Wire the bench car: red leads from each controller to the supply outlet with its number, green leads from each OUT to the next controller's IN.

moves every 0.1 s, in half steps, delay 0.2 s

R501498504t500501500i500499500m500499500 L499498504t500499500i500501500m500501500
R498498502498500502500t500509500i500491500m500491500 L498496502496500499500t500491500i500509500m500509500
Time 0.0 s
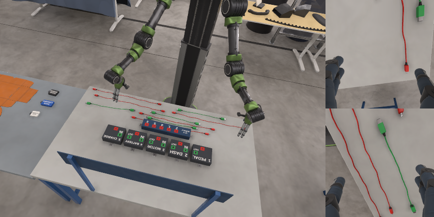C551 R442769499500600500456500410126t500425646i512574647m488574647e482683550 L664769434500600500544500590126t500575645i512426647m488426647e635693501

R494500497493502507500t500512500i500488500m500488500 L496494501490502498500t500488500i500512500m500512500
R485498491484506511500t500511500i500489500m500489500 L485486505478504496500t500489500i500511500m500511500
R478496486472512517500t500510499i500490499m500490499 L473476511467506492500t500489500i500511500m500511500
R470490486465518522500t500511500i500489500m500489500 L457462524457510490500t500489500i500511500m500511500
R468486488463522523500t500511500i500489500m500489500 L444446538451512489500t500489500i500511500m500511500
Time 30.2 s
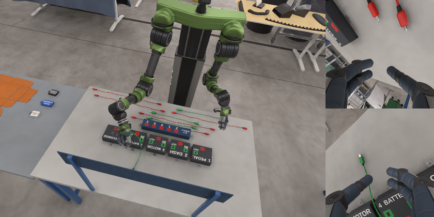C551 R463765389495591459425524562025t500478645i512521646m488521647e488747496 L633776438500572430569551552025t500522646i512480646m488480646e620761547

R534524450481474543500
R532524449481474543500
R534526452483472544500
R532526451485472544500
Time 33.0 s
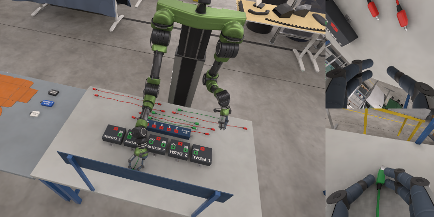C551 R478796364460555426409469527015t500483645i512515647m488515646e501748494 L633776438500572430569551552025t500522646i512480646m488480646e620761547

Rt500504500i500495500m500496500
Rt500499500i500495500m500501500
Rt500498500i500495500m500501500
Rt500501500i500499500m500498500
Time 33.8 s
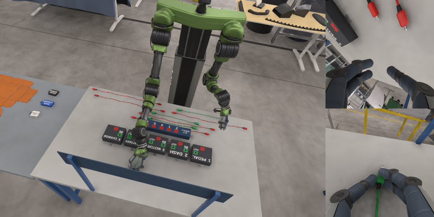C551 R478796364460555426409469527004t500488645i512505646m488512647e501748493 L633776438500572430569551552025t500522646i512480646m488480646e620761547

Rt500522487i500489494m500475487
Rt500519490i500491495m500473487
hold
hold
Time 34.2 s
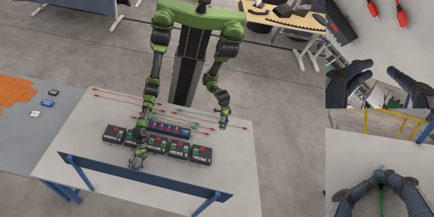C551 R478796364460555426409469527000t500492643i512498642m488514647e501748493 L633776438500572430569551552025t500522646i512480646m488480646e620761547

R500488502
R500474502498500500500
R500450502
R500426502496498499500
R499404504496496501500
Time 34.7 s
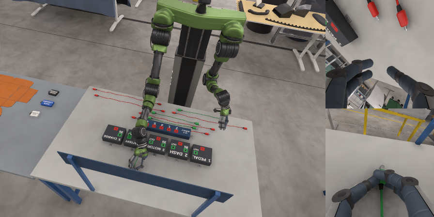C551 R478794364460555426409469527000t500492643i512497642m488514647e501748494 L633776438500572430569551552025t500522646i512480646m488480646e620761547

R499392506497494504500t500518491m500472486
R496386509500490512500
R493384515504484523500
R492382521506480534500
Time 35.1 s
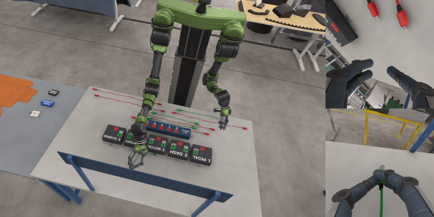C551 R478782364461553425408469526000t500492643i512497642m488513647e501749495 L633776438500572430569551552025t500522646i512480646m488480646e620761547

R489382526506476542500
R488386528508476544500
R488392530509476547500
R488412530510474545500
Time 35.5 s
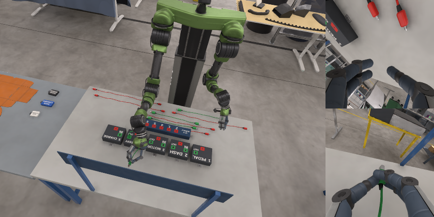C551 R477765366461549422412456516000t500492643i512497642m488513647e501749495 L633776438500572430569551552025t500522646i512480646m488480646e620761547

R488438532510474545500
R486464532510472545500
R485480534510470545500
R483488533510470543500t500518491m500472485
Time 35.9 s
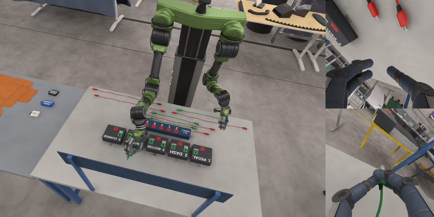C551 R475750370461543419424435502000t500492643i512497642m488513647e501748494 L633776438500572430569551552025t500522646i512480646m488480646e620761547

R483492533510470543500
R483492533508468542500
R483494535510468541500
R483494535510468541500
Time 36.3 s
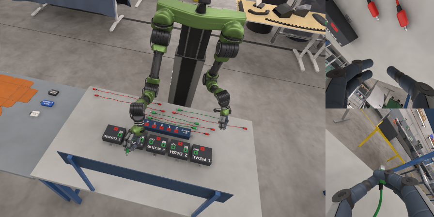C551 R472748375464539415441420488000t500492643i512497642m488513647e500749496 L633776438500572430569551552025t500522646i512480646m488480646e620761547

R483494537510468541500
R483494537510468541500
R483496537513466539500
R481496537513466539500
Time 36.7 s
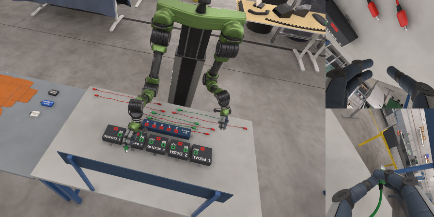C551 R470747379470536412460411477000t500492643i512497642m488513647e499751499 L633776438500572430569551552025t500522646i512480646m488480646e620761547

R481494537513466539500t500517492m500471484
R481494537513466539500
R480496539513466539500
R480496539513466537500
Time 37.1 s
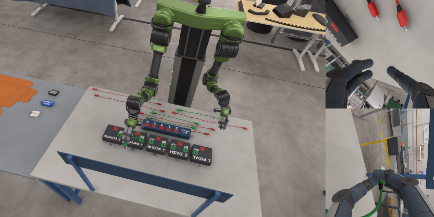C551 R467746385480537409488407465000t500492643i512497642m488513647e498752501 L633776438500572430569551552025t500522646i512480646m488480646e620761547

R480496539515464538500
R480496539515464538500
R480498539515464538500
R480498539513464537500
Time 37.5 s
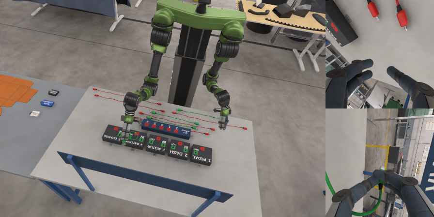C551 R464746391489540409513410459000t500491643i512497641m488513647e497753504 L633776438500572430569551552025t500522646i512480646m488480646e620761547

R480498539513464537500
R480498539516464536500
R482498539516464536500
R480500539516466536500
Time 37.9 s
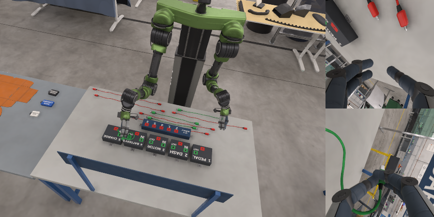C551 R461746396498545411539418458000t500491643i512497641m488513647e496754505 L633776438500572430569551552025t500522646i512480646m488480646e620761547

R483500537515464538500
R483500537515464538500
R483500537515464538500
R483502537515466538500
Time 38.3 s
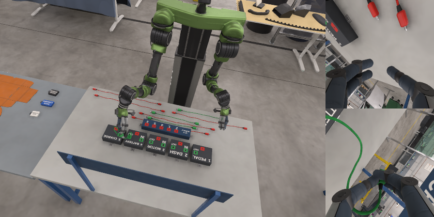C551 R458746402505553415561431461000t500491643i512497641m488513647e495754507 L633776438500572430569551552025t500522646i512480646m488480646e620761547

R483502535515466538500t500517492m500470483
R483502535517466538500
R485502536517466538500
R485502536517466538500
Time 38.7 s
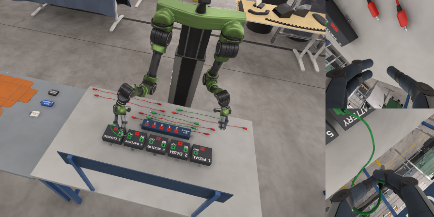C551 R456747408510561421580448469000t500491643i512497641m488513647e494755509 L633776438500572430569551552025t500522646i512480646m488480646e620761547

R487502534517466538500
R485504534517466538500
R487504534517466538500
R488508532517466538500
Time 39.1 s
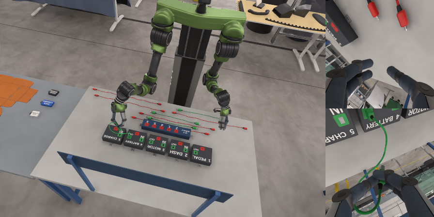C551 R454747412510569428591465480000t500491644i512497641m488513647e494756510 L633776438500572430569551552025t500522646i512480646m488480646e620761547

R488514532517468540500
R488532532517468540500
R490556533517470540500
R490580531515472538500
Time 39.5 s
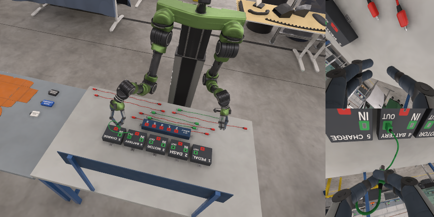C551 R451749418508578437599488497000t500491644i512497641m488513647e495757512 L633776438500572430569551552025t500522646i512480646m488480646e620761547

R493598527514476533500
R496604520512482525500
R497604514507488516500
R498590508
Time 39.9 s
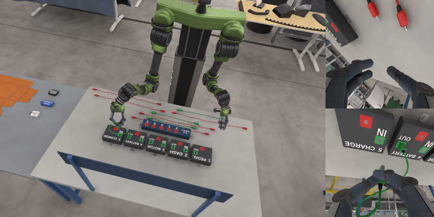C551 R449759422500584445599507512000t500491644i512497641m488513647e499760520 L633776438500572430569551552025t500522646i512480646m488480646e620761547

R501570504
R502544502
hold
hold
